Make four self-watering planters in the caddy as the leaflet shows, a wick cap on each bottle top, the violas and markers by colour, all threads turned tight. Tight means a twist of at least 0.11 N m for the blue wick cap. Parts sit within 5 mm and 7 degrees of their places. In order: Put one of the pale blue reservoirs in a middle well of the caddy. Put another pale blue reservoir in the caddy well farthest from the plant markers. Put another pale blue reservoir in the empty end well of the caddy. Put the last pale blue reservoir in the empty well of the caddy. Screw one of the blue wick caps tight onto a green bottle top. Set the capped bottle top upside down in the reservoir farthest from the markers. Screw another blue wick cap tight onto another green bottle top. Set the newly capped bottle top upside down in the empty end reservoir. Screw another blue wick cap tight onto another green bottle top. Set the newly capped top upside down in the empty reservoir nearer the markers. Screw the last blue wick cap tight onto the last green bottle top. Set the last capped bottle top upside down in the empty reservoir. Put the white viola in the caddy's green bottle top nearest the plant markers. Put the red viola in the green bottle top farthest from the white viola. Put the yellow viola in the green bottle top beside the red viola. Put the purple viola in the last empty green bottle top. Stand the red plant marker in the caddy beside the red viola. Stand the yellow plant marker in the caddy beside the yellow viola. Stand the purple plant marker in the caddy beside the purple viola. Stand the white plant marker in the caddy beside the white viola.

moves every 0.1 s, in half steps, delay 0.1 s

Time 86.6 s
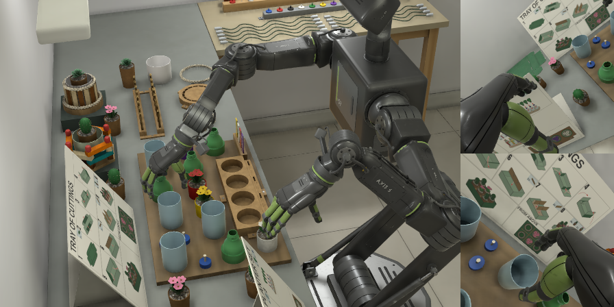C537 R443792608500600500406500466079t515500625i524594625m506594625r490540566l479539560e495740689 L523759533501600501598499521096t515512623i521394624m504394625r487393622l472396602e604757527

hold
R503514503t500502499i500498500m500498500
R503530503t500502500i500497500r500500499l500500499
R503544503i500498500m500498500r500500499l501500500
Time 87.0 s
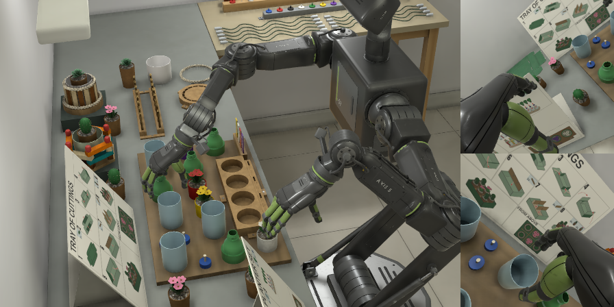C537 R443793608500600500406500466079t515500625i524594625m506594625r490540566l479539560e494740689 L523759533501600501598499521096t515512623i521394624m504394625r487393622l472396602e604757527

R504546501r501500500
R504534501r500500501
R503520503
hold
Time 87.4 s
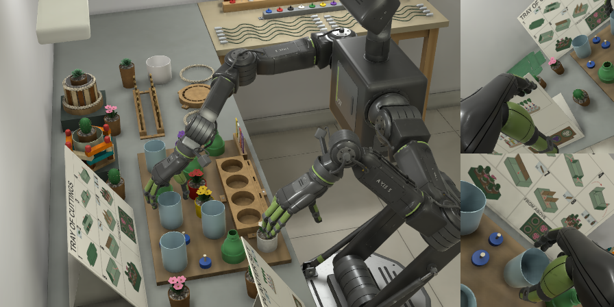C537 R444802608500600500406500466075t515502625i524592625m506592625r491540566l479539560e495745688 L523759533501600501598499521096t515512623i521394624m504394625r487393622l472396602e604757527

R501500502
hold
hold
Rt500502499i500494500m500495500
hold
